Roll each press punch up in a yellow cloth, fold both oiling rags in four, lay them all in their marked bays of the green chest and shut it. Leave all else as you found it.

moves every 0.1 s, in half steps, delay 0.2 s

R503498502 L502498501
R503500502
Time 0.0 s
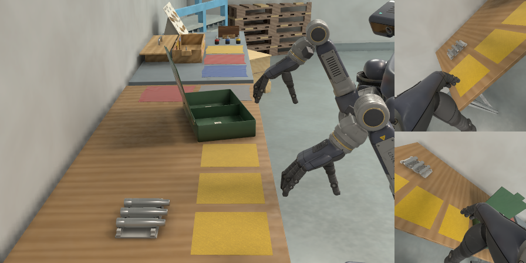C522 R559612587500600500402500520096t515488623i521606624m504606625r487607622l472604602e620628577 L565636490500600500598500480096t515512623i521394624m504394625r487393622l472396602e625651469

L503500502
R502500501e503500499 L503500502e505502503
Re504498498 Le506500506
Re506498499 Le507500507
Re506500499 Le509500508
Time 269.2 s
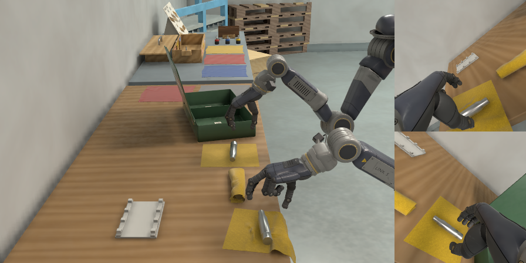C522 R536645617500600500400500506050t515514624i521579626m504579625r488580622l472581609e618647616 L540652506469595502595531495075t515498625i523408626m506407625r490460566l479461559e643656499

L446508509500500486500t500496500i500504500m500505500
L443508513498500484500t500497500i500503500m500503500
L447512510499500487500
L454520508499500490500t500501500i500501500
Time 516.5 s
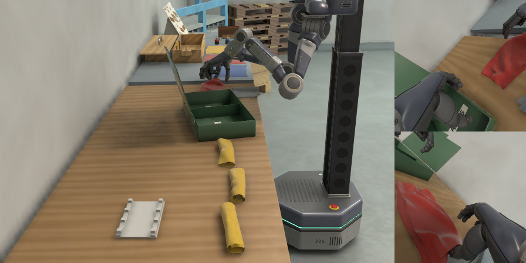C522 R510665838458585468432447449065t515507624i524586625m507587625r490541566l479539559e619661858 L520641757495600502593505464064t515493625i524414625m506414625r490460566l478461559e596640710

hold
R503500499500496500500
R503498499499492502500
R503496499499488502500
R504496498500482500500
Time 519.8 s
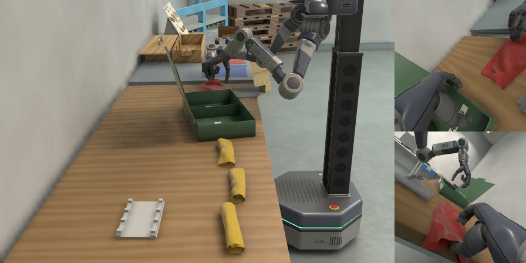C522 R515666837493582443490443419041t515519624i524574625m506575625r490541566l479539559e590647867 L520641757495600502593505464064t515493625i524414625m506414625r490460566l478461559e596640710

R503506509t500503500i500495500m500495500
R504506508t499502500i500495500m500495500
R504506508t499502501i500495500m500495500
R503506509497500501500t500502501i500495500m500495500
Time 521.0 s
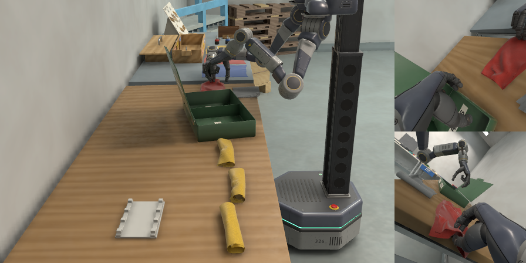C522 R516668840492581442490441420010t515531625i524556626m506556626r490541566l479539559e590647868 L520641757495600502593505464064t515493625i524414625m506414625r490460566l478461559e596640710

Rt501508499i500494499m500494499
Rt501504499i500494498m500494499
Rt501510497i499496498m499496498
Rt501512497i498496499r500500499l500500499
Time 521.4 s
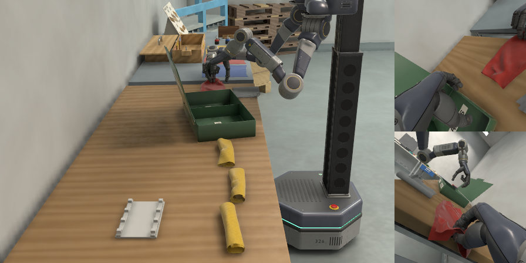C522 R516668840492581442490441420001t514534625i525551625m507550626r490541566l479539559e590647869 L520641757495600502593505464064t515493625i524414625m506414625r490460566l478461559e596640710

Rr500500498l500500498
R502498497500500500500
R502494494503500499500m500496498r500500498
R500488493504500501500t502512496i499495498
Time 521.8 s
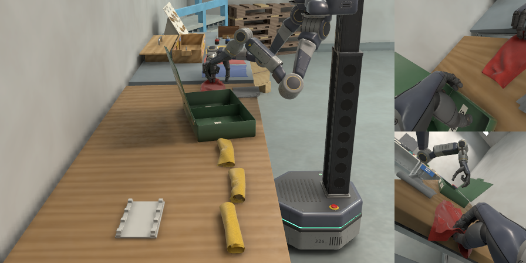C522 R516668840493581442490441420001t514535625i524551626m506550626r490541564l478540558e590647868 L520641757495600502593505464064t515493625i524414625m506414625r490460566l478461559e596640710

R500480493506500499500t502513496i499494498m500494498l501500499
R503474492508498498500t502514495m500494497r500500499
R502470489510498499500t502516495i498493497l500500499
R501468488510498499500t502517495m499493496r500501499l500500499
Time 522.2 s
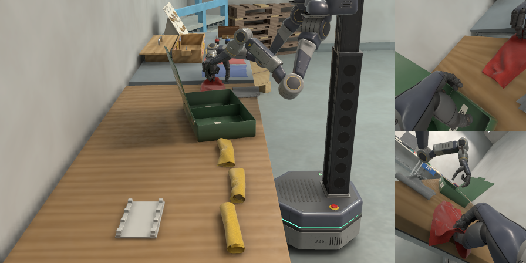C522 R516664838494584446490445417000t515535625i525551626m507550626r490541563l479539557e590647868 L520641757495600502593505464064t515493625i524414625m506414625r490460566l478461559e596640710

R500468486513498499500t502518494i497492497r500501499
R501470481513498499500t502519494m498492496r500501499l500501499
R501472477516500498500t502520493i497491496m498491495r500500499
R501474474518500498500t502521492i497490496r500500499l500500499
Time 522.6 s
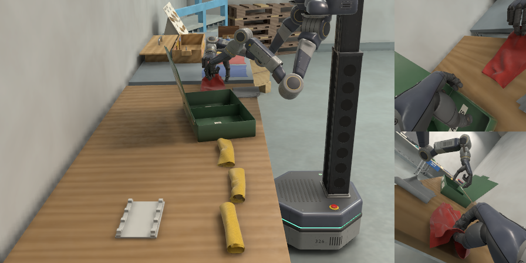C522 R515658835495588454490453412000t514536625i524551626m507550626r490541562l479540556e588645867 L520641757495600502593505464064t515493625i524414625m506414625r490460566l478461559e596640710

R502476472518498498500t503523492m499490495r500500499
R500478471517498499500t503524491i497490496r500500499l501500499
R501480469517500499500i497489495m500489494
R500480471517500499500t503526490i497488495r499500499l500501499
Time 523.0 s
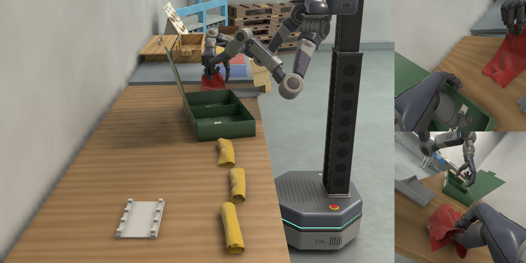C522 R515653830497594466491466406000t514536625i524551626m505550626r490541560l479540555e585643865 L520641757495600502593505464064t515493625i524414625m506414625r490460566l478461559e596640710

R500480471517498499500t503527489
R501482474516498498500t503528489i496488495m498489494r500501499
R500484478513500499500t503529488i495488495m497488493r500501499l500500499
R501488484510500499500t504530487i495487494r500501499
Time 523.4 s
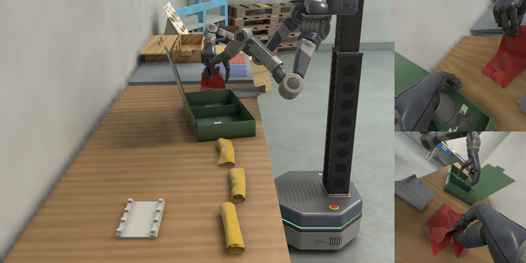C522 R515649824498598479491479403000t514536625i525550626m507549625r490542559l478541554e582640863 L520641757495600502593505464064t515493625i524414625m506414625r490460566l478461559e596640710

R503490485510500499500t504531487i495486494m498487493r500500499
R502492489t505532486m499486492r500500499
R501494496503500499500t505533485i496484493m498486492r500500499l501500499
Rt505533484i501482492m498485491
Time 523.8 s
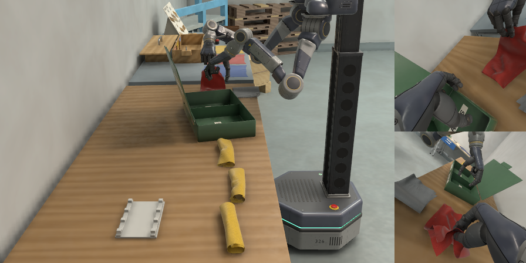C522 R515647821498599486491486401000t513537625i518551626m507549625r490542558l478541553e580638861 L520641757495600502593505464064t515493625i524414625m506414625r490460566l478461559e596640710

Rt505534484i499482492r500501499l500501499
Rt505535483m498484491
Rt505536482i496483492m498484490r500501499
hold
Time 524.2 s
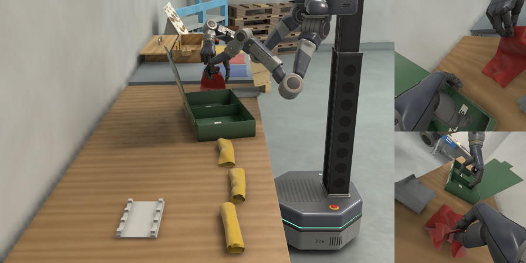C522 R514647820499599486491486401000t514537625i524549625m506549625r490543557l478542552e579638861 L520641757495600502593505464064t515493625i524414625m506414625r490460566l478461559e596640710

Rt505537482r500500499l500500499
hold
hold
Ri494483492m497483490
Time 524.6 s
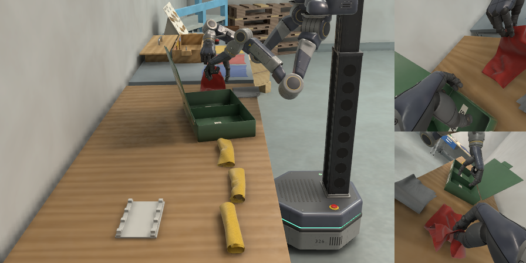C522 R514647820499599486491486401000t514537625i524549625m507549625r490543556l478542551e579638861 L520641757495600502593505464064t515493625i524414625m506414625r490460566l478461559e596640710

hold
hold
Rt505538481m497482489
hold
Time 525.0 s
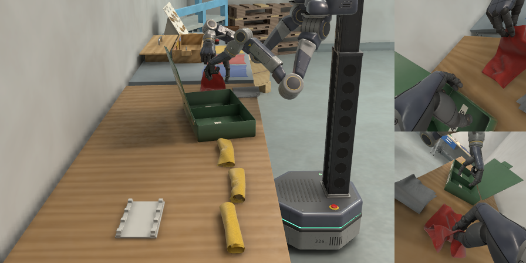C522 R514647820499599486491486401000t514537625i525548625m507549626r490543556l478542551e579638861 L520641757495600502593505464064t515493625i524414625m506414625r490460566l478461559e596640710

hold
R503500495503500499500 L503498499
R502500489506498499500 L507498497499502502500
R501500481509498501500 L510496492
R501502474512498501500 L511496491500504500500
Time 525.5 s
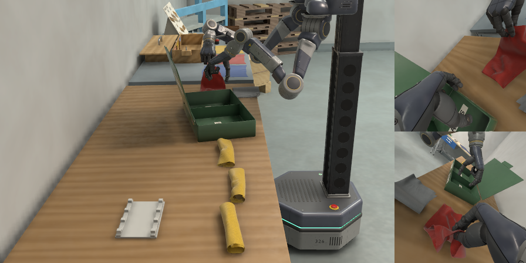C522 R515647820499599488491488401000t514537625i525547625m507549626r490543556l478542551e579637861 L521641757495600502593505464064t515493625i524414625m506414625r490460566l478461559e596640710

R500502471514498500500 L513494487502504501500
R501502469516496498500 L514494486502504501500
R501502467516496498500 L514494486500506500500
R501504467516498498500 L514494486500506500500
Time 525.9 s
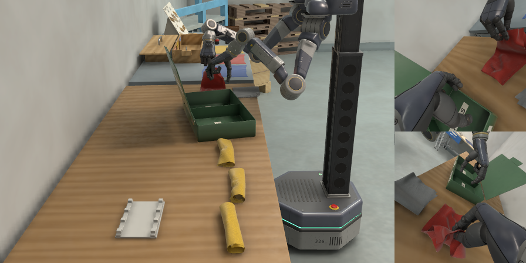C522 R514648814499600497493497400000t514537625i525547625m507549626r490543556l478542551e576635857 L523641754494600503592506461064t515493625i524414625m506414625r490460566l478461559e599641709

R501504467516498501500 L516492484500504500500
R501506467516498501500 L516492484501504503500
R500508468514498500500 L517492485501506503500
R500510471516498498500 L517494485500506500500
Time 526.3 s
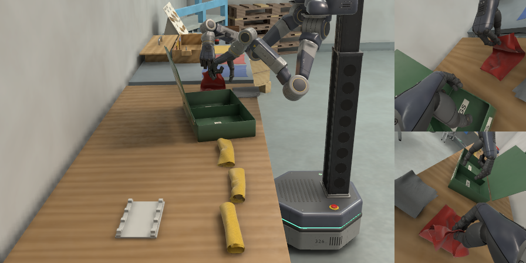C522 R514649807500600510495510401000t514537625i525547625m507549626r490543556l478542551e573631853 L526639751494600503590507458064t515493625i524414625m506414625r490460566l478461559e602642708

R502514472516498498500 L516494484500506500500
R502516472514498500500 L516494484500506500500
R502516472513498502500 L516494487500504500500
R502516472514498500500 L513494487502504501500e511498491
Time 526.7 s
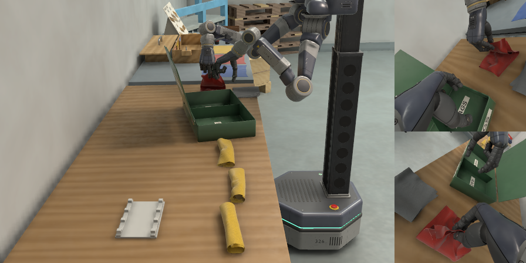C522 R513652801501598521497521402000t514537625i525547625m507549626r490543556l478542551e571627848 L529638747493600504588508454064t515493625i524414625m506414625r490460566l478461559e605642707

R499518476514498500500 L512494489501504503500
R501518477513500502500 L511494491499504502500
R501518481512500501500 L510494492500504500500
R502516487509500501500 L510496492
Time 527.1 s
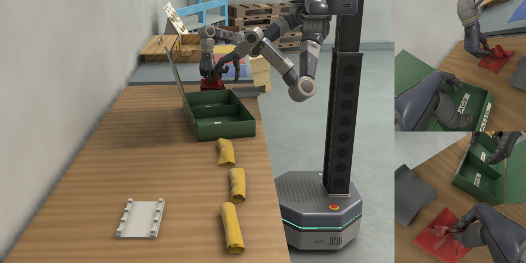C522 R513656795501595532498532405000t514537625i525547625m507549626r490543556l478542551e570623842 L531637744492600504587509451064t515493625i524414625m506414625r490460566l478461559e607642705

R502514489506500502500 L509496494500502500500
R504512491507500500500 L508496496
R503508492 L507496497500502500500
R501504496502500501500 L506498499
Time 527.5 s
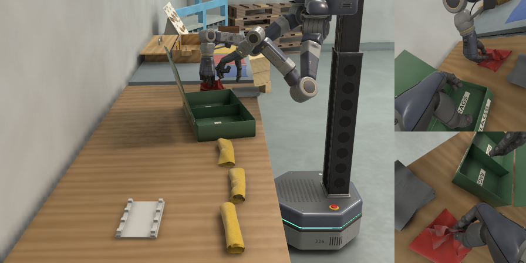C522 R513660792501592539498539408000t514537625i525547625m507549626r490543556l478542551e570621838 L533637742492600504586509449064t515493625i524414625m506414625r490460566l478461559e608642705

R501502498 L503498499
hold
hold
hold
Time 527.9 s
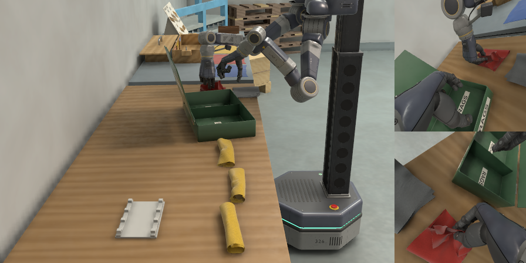C522 R513661791501592540498540409000t514537625i525547625m507549626r490543556l478542551e570621838 L533636741493600505585509448064t515493625i524414625m506414625r490460566l478461559e609642705

R503498502501500498500
R503498502503500499500
R503498499503500502500
R502498497507500504500
R503500495513500506500
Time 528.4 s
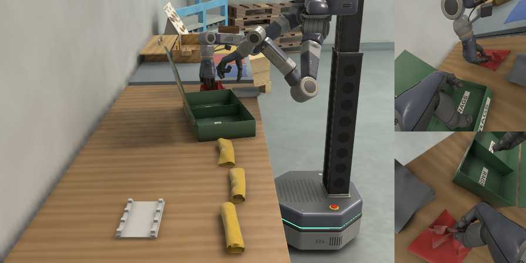C522 R513661791501591542498542409000t514537625i525547625m507548626r490543556l478542551e570620837 L533637741493600505585509448064t515493625i524414625m506414625r490460566l478461559e609642705

R503500492517500507500
R504500491520502506500
R502502489522502507500
R502504489522500510500
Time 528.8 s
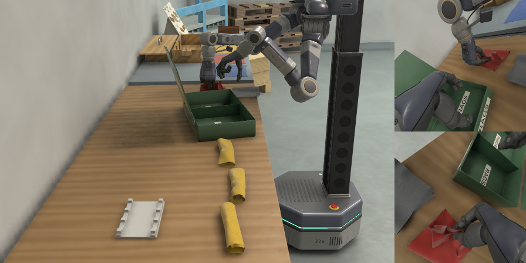C522 R513661789497586551496551414000t514537625i525547625m507548626r490543556l478542551e570617833 L533636741493600505585509448064t515493625i524414625m506414625r490460566l478461559e609642704

R504506491522500510500
R504506491519502508500
R503506492516502506500
R503504495513502506500
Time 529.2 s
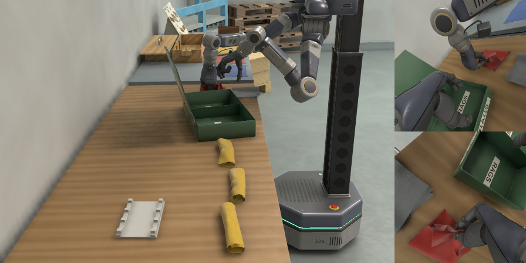C522 R513662787493576564491564424000t514537625i525547625m507548626r490543556l478542551e571613826 L533637741493600505585509448064t515493625i524414625m506414625r490460566l478461559e609642705

R503502495511502505500
R503500499508500503500
R503500499503500502500
hold
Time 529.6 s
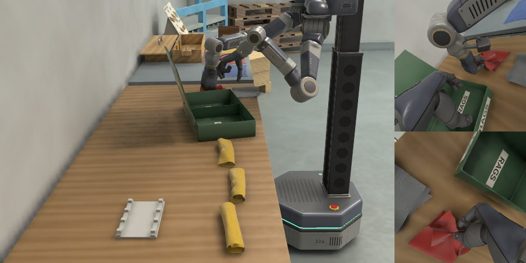C522 R513663786491569572488571430000t514537625i525547625m507548626r490543556l478542551e572609820 L533636741493600505585509448064t515493625i524414625m506414625r490460566l478461559e609642705

R503498502
hold
hold
hold
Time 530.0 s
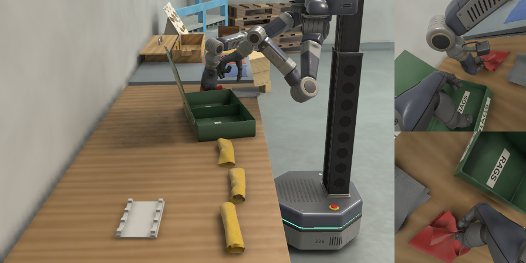C522 R512663785491569572487571431000t514537625i525547625m507548626r490543556l478542551e572609820 L533636741493600505585509448064t515493625i524414625m506414625r490460566l478461559e609642705

hold
R504498505
R506498506
R504498505502500501500
hold
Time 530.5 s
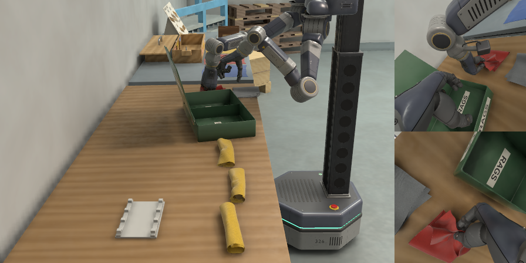C522 R513663786491569572487571431000t514537625i525547625m507548626r490543556l478542551e572610821 L533637741493600505585509448064t515493625i524414625m506414625r490460566l478461559e609642705

hold
hold
R503502502489498498500
R503504502480498494500
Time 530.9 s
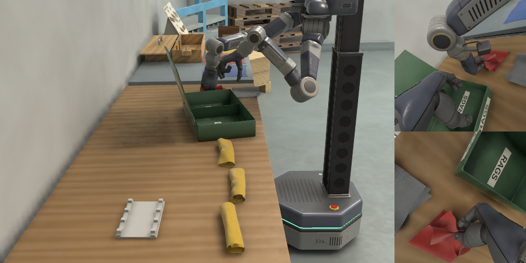C522 R513663786491568573487572431000t514537625i525547625m507548626r490543556l478542551e572609820 L533637741493600505585509448064t515493625i524414625m506414625r490460566l478461559e609642705

R501506506476498493500
R501504506477498494500
R502502504488498497500
hold
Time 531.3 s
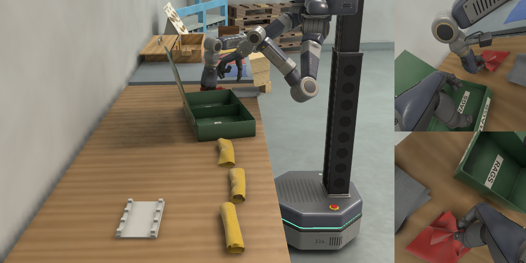C522 R512665786493579561491560420000t514537625i525547625m507548626r490543556l478542551e571616828 L533636741493600505585509448064t515493625i524414625m506414625r490460566l478461559e609642705

hold
hold
R504500498487500498500t505538482i493485493
R503500495476500496500t504526489i497496498m499493494r500499502l501500501
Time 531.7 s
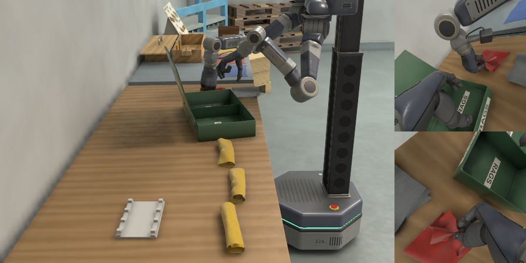C522 R513665785493580560492559420000t514537625i525547625m507548626r490543556l478542551e571616828 L533637741493600505585509448064t515493625i524414625m506414625r490460566l478461559e609642704

R501500496472500496500t501501498i499510501m500511499r500498506l501498505
R500498493471500497500t501484499i501523501m500521500l500499505
R503500492473500497500t501479500i500525499m499524500r500499507l501498507
R502500494473498497500i499518499r500499505
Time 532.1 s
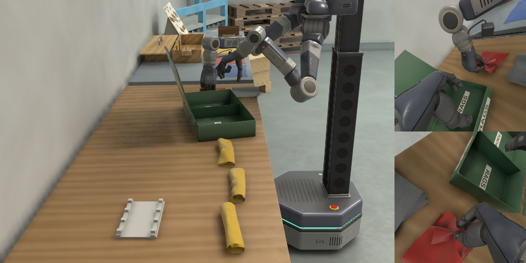C522 R513666783495590542494542410008t515536624i524557626m507559625r490541561l478540555e572621833 L533636741493600505585509448064t515493625i524414625m506414625r490460566l478461559e609642705

R500500493472498498500t500493500m500507500r500499503
R502500494473500497500i499501500m500501500r500500501l500500501
R502498497482500498500
hold
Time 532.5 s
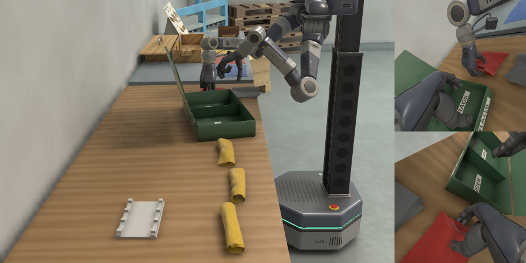C522 R512666780497597523495523403042t515519624i523575625m506575625r490540566l479539559e573626837 L533636741493600505585509448064t515493625i524414625m506414625r490460566l478461559e609642705

hold
hold
R502500501504500501500
R503500499509500501500
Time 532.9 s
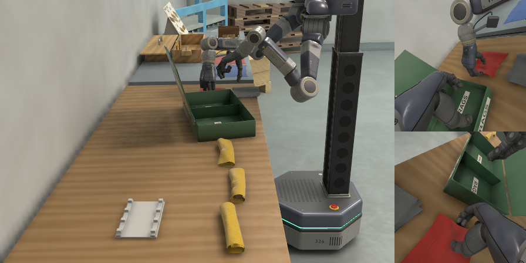C522 R512666780497598521495520402041t515519624i523574625m506575625r490540566l479539560e573627838 L533637741493600505585509448064t515493625i524414625m506414625r490460566l478461559e609642705

R505500496512500501500
R505500496516502501500
R504498493519502503500
R503498495522500503500
